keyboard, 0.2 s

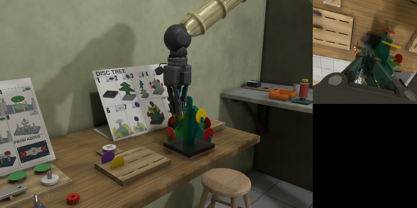R 66 249 875, 0 100 -1, 79 0 62, 2. Camera 411, 0 25 97, 100 2 0

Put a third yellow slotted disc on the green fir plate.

> f4 x2
